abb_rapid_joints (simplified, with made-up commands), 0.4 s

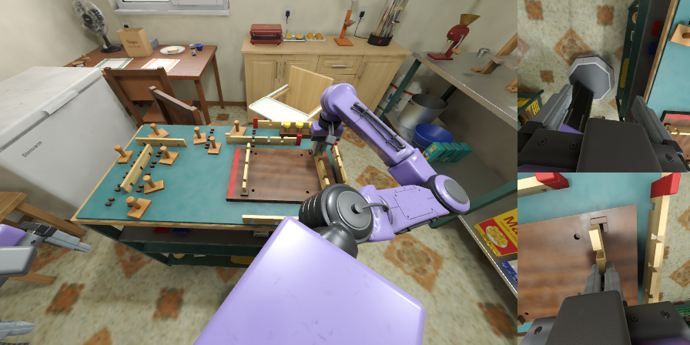R joints 109 135 89 124 -42 -138 94, 204 -567 100, 0 0 -100, -80 -60 0, 9. L joints 158 33 52 117 -9 -95 116, 369 110 251, 0 0 -100, 48 -88 0, 94. Torso joints 674. Base. Head -52 52. Camera 95 -60 563, 38 -49 -78, -79 -61 0
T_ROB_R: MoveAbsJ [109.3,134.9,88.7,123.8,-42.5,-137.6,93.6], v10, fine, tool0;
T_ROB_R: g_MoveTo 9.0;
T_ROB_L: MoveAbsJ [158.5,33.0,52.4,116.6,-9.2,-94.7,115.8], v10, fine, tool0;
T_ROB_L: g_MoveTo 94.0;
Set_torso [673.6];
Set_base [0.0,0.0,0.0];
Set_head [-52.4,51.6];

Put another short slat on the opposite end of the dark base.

T_ROB_R: MoveAbsJ [109.8,136.1,87.5,124.6,-43.7,-137.0,94.1], v30, fine, tool0;
T_ROB_R: g_MoveTo 0.0;
T_ROB_L: MoveAbsJ [158.5,33.1,52.4,116.6,-9.3,-94.6,115.8], v10, fine, tool0;
